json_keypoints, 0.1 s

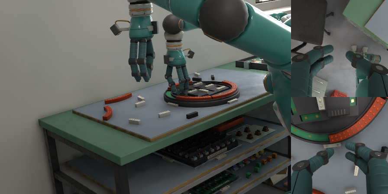R 494 -73 82, 1 -1 -100, -82 58 -1, 22, tips 0 -20 146, 12 19 147, -12 19 147. L 450 345 239, 1 5 -100, 0 -100 -5, 24, tips 0 21 145, 12 -20 146, -12 -20 146. Base. Camera 85 1278 463, 35 -89 -27, -94 -34 -9
{"right": {"points": [493.0, -72.7, 202.3, 511.0, -85.4, 82.5, 477.0, -61.4, 82.1], "thumb": [0.0, -19.5, 145.8], "index": [11.5, 19.3, 147.1], "middle": [-11.5, 19.1, 147.0]}, "left": {"points": [449.5, 338.4, 359.1, 450.3, 322.7, 238.1, 450.3, 366.4, 240.4], "thumb": [0.0, 21.1, 145.1], "index": [11.5, -19.7, 146.4], "middle": [-11.5, -19.8, 146.4]}, "base": [0.0, 0.0, 0.000]}

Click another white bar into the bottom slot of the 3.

{"right": {"points": [504.1, -28.5, 198.3, 518.7, -38.4, 77.8, 485.9, -13.5, 78.8], "thumb": [0.0, -19.0, 145.7], "index": [11.5, 18.2, 147.2], "middle": [-11.5, 18.5, 146.8]}, "left": {"points": [449.4, 338.6, 359.0, 450.2, 323.1, 238.1, 450.1, 366.4, 240.3], "thumb": [0.0, 21.0, 145.1], "index": [11.5, -19.9, 146.4], "middle": [-11.5, -19.9, 146.4]}, "base": [0.2, 0.0, 0.000]}
